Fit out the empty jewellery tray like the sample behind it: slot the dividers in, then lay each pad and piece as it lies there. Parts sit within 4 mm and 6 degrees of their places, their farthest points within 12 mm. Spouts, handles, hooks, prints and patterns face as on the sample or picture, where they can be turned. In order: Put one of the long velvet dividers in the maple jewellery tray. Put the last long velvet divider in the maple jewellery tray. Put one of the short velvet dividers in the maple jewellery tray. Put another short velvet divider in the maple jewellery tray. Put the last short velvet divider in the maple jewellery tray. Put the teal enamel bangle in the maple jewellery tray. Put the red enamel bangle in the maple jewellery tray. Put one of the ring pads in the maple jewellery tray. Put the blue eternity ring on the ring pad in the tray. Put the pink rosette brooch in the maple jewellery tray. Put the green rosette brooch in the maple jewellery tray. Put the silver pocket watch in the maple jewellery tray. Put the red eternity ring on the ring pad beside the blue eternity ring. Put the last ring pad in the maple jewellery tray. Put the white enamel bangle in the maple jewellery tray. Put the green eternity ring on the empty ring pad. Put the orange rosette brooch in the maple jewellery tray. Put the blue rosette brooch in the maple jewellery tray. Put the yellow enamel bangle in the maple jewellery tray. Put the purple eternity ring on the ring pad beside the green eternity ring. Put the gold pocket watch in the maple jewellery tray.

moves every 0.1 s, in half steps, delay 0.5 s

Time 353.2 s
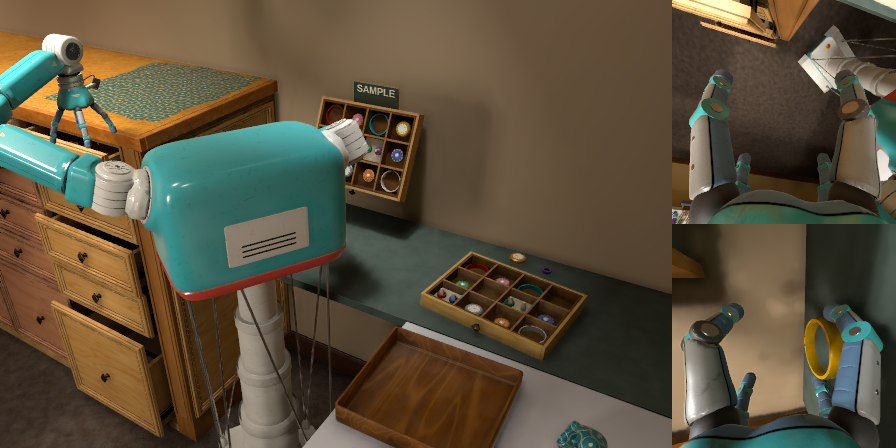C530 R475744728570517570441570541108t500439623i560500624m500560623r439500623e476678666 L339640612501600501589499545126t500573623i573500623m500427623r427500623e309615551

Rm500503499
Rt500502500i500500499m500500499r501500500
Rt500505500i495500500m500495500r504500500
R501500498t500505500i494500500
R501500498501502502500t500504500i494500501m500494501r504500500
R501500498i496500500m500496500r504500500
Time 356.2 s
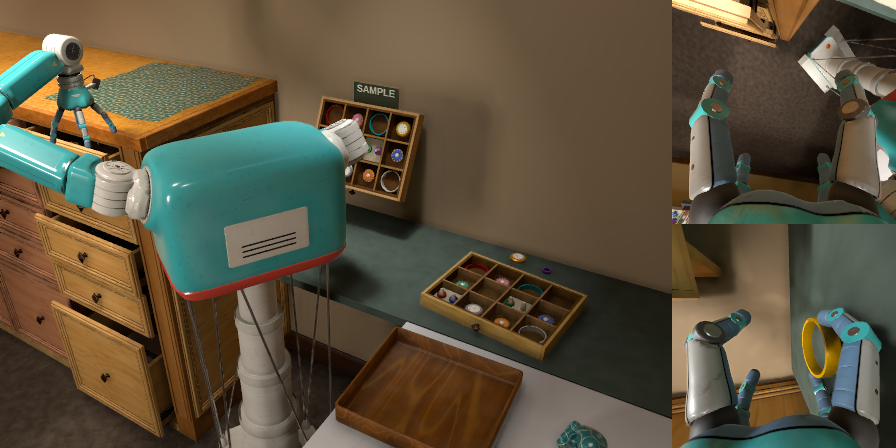C530 R458744711570518569441569541094t500447623i554500623m500554623r448500623e467681660 L339640612501600501589499545126t500573623i573500623m500427623r427500623e309615551

R501494498i506500500m500506500
R501494498i506500500m500505500
R500494500
R502494501
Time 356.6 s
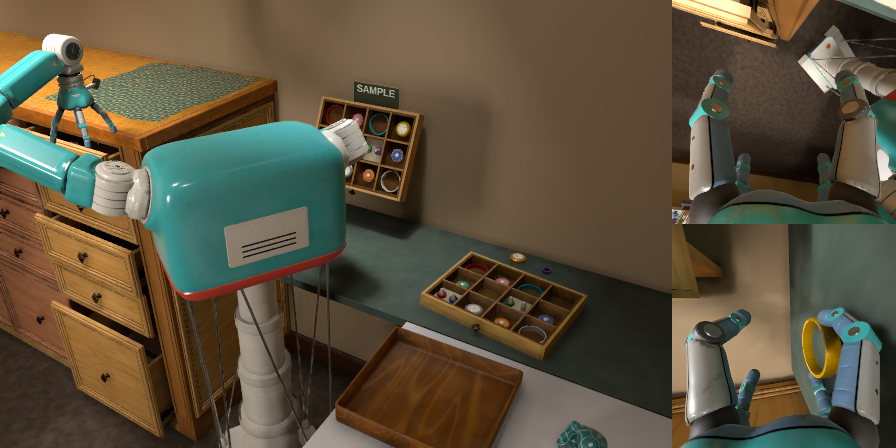C530 R458744711570518569441569541094t500447623i554500623m500554623r448500623e467681660 L339640612501600500589499545126t500573623i573500623m500427623r427500623e309615551

hold
R501496498i500500499
Ri499500500
hold
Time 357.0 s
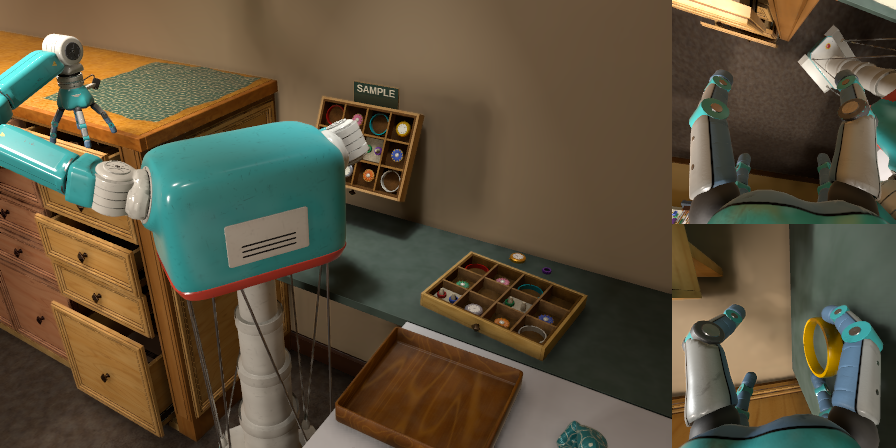C530 R458744711570518569441569542106t500440623i560500623m500560623r440500624e467680660 L339640612501600501589499545126t500573623i573500623m500427623r427500623e309615551

R501494498
R501480498
R502468499e503466518
R501470498500502513500
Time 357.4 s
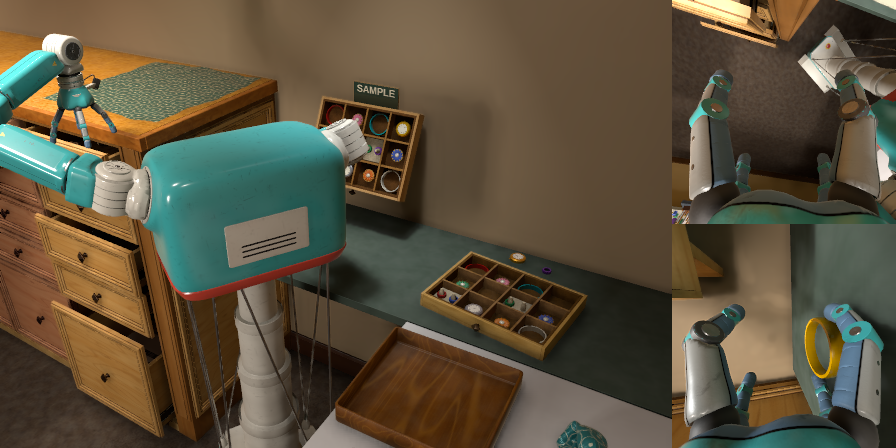C530 R458743711570518569441569542107t500440623i561500623m500560623r440500624e467680660 L339640612501600500589499545126t500573623i573500623m500427623r427500623e309615551

R499478496501504525500
R498484493501506534500
R498490493500508537500
R497492495500510537500
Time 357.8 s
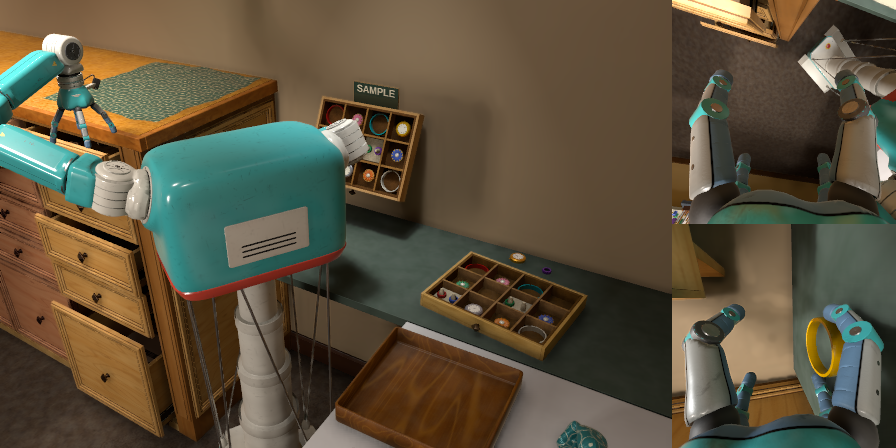C530 R458741711570518569441569541107t500440623i560500623m500560623r440500624e467676662 L339640612501600500589499545126t500573623i573500623m500427623r427500623e309615551

R497492495500512537500
R497494495500514535500
R497496495498514535500
R498496493498514535500
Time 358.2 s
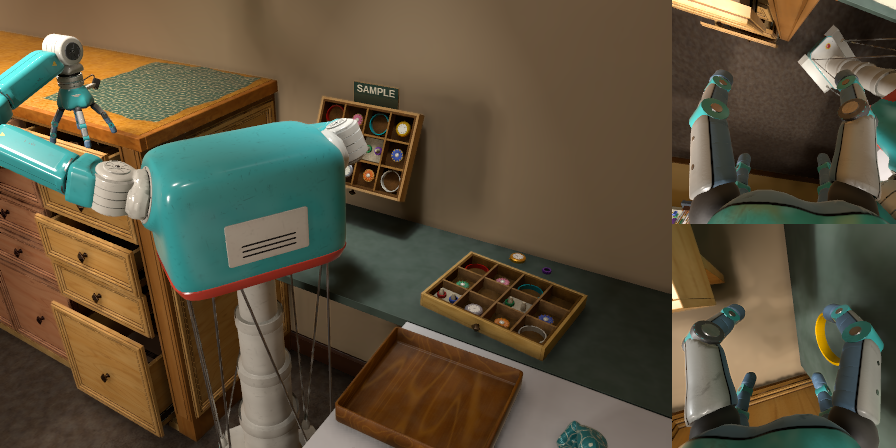C530 R457738710568529568432559543107t500440623i560500623m500560623r440500624e471670667 L339640612501600500589499545126t500573623i573500623m500427623r427500623e309615551

R500494494498516535500
R500494494496516534500e533482514
R497496495496518534500
R497496495495518532500
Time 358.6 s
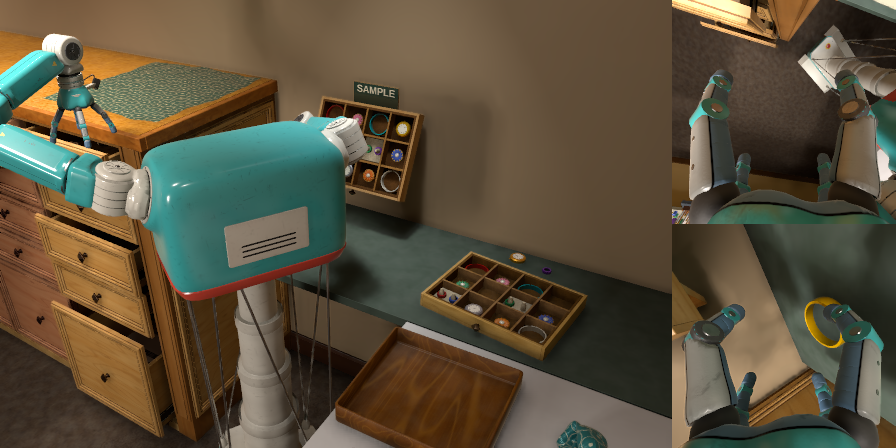C530 R456737709562549561422535551107t500440623i560500623m500560623r440500624e480664673 L339640612501600500589499545126t500573623i573500623m500427623r427500623e309615551

R498496493495520532500
R497494495495522532500
R499496496494522529500
R499498496492522529500
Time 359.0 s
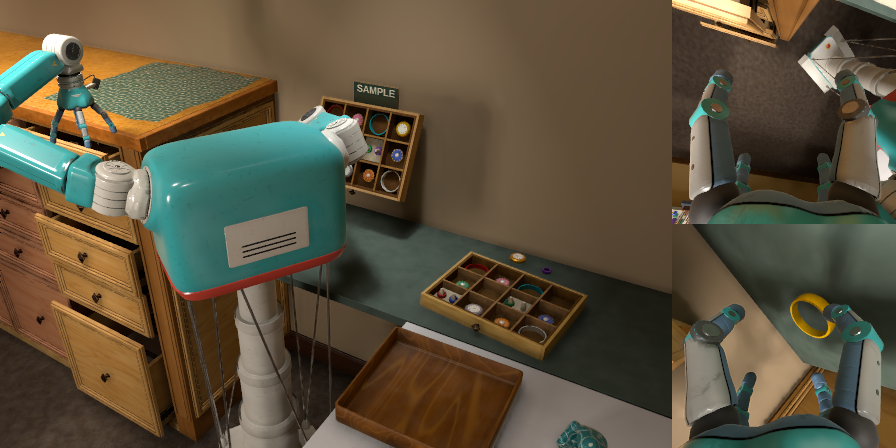C530 R456737708553566553421515560107t500440623i560500623m500560623r440500624e487660676 L339640612501600500589499545126t500573623i573500623m500427623r427500623e309615551

R497498495492522529500
R497496495492524529500
R500498494492524529500
R499498496490524526500
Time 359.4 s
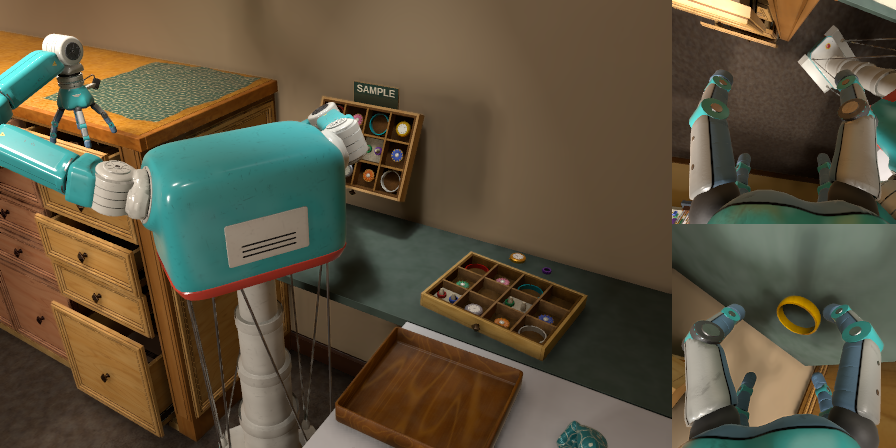C530 R455737707545578545428501570107t500440623i560500623m500560623r440500624e493660677 L339640612501600500589499545126t500573623i573500623m500427623r427500623e309615551

R497500495488526526500e527500500
R497502495487526523500
R499502496487526523500
R499504496485528523500
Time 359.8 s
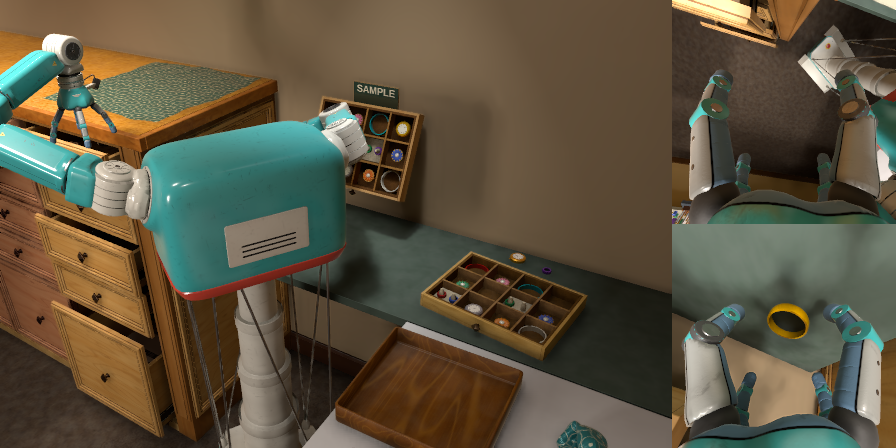C530 R454737706531590531445490583107t500440623i560500623m500560623r440500624e503660678 L339640612501600500589499545126t500573623i573500623m500427623r427500623e309615551

R499504496485528523500
R497508495486526521500
R497512495487522517500
R499520496488516511500
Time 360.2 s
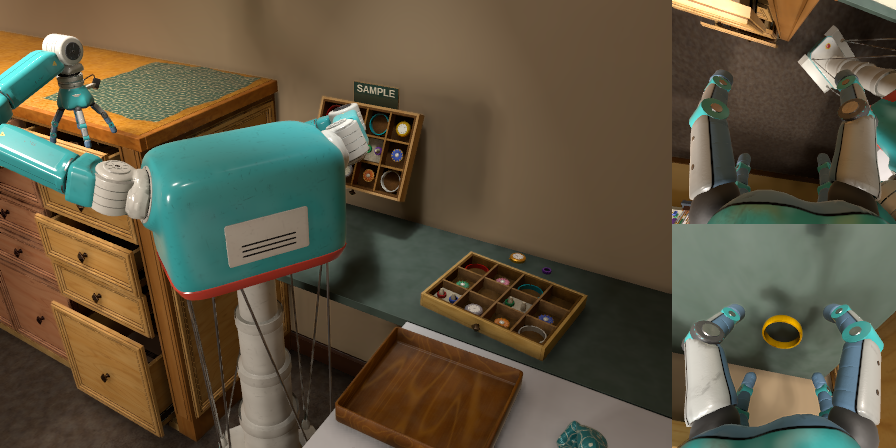C530 R453738705518597518464489593107t500440623i560500623m500560623r440500624e509661677 L339640612501600501589499545126t500573623i573500623m500427623r427500623e309615551

R501522498494510507500
R501514498497504503500
R501504498499502502500
hold
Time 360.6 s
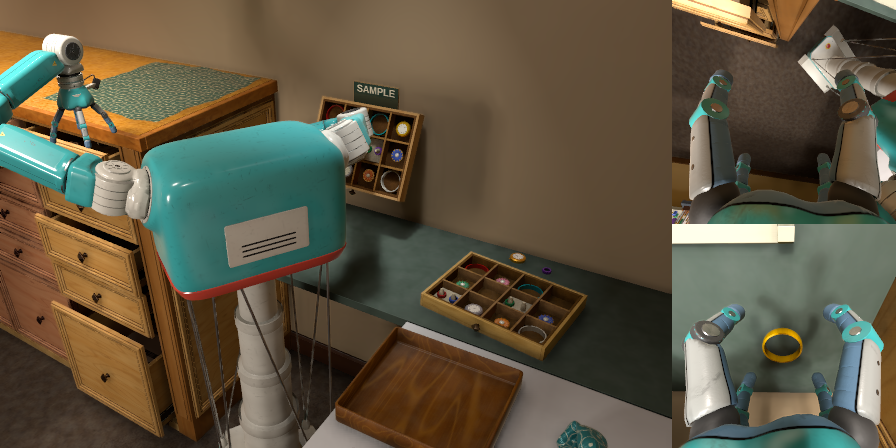C530 R452740704504600505485496599107t500440623i560500623m500560623r440500624e514664676 L339640612501600501589499545126t500573623i573500623m500427623r427500623e309615551

R501498498
hold
hold
hold
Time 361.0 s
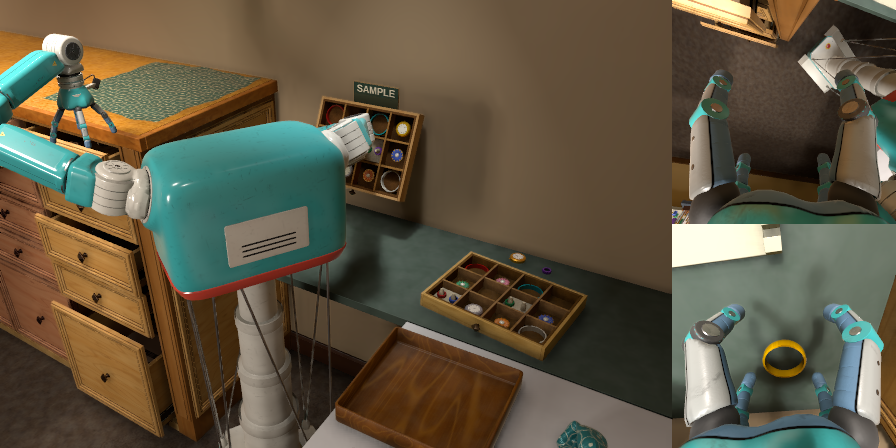C530 R452744703500600500491500600107t500440623i560500623m500560623r440500624e514667675 L339640612501600500589499545126t500573623i573500623m500427623r427500623e309615551

R500514500t500498500i502500500m500502500r498500500
R499530502
R502534501
R502526501
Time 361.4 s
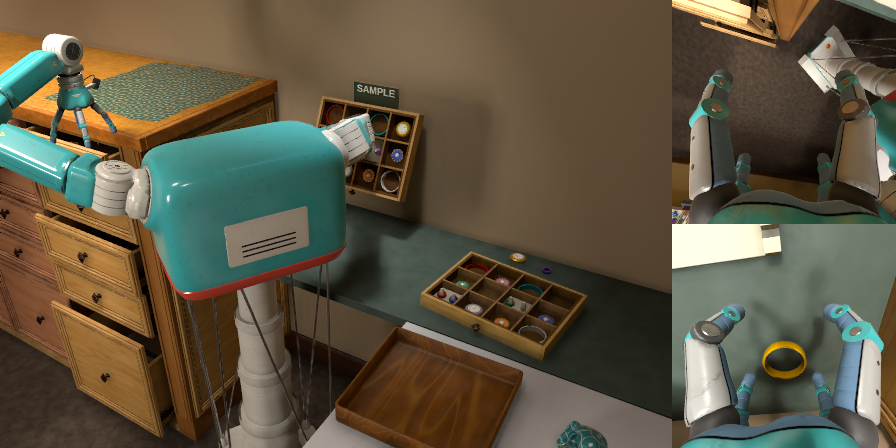C530 R452745703500600500492500600107t500440623i560500623m500560623r440500624e514667675 L339640612501600501589499545126t500573623i573500623m500427623r427500623e309615551

R501514498
hold
hold
Rt500505500i497500500m500497500r503500500
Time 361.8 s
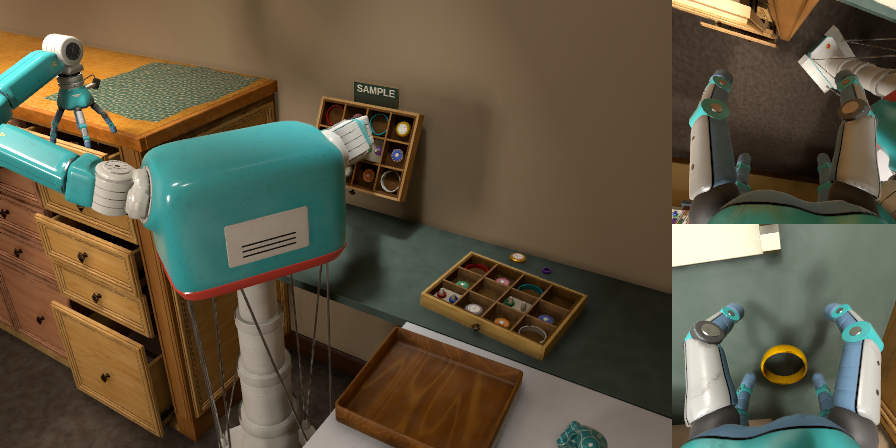C530 R452749704500600500492500600110t500438623i562500623m500562623r439500624e512670675 L339640612501600501589499545126t500573623i573500623m500427623r427500623e309615551

Rt500506500i496500500m500496500r504500500
Ri496500500m500496500
Ri496500500m500496500r504500500
Ri496500500m500496500r504500500
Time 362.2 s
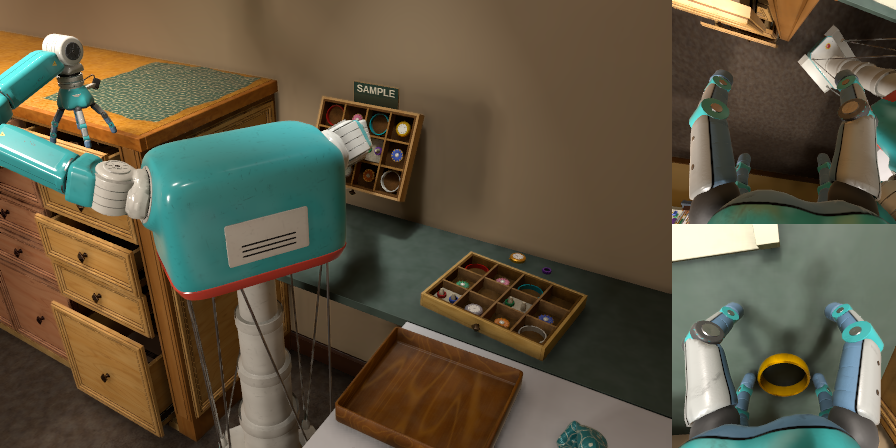C530 R452752703500600500492500600111t500438623i562500623m500562623r438500624e512671674 L339640612501600501589499545126t500573623i573500623m500427623r427500623e309615551

Rt500501500i496500500m500496500r504500500
Rt500502500
Rt500499500i497500500m500497500r503500500
Rt500504500i492500500m500491500r509500500
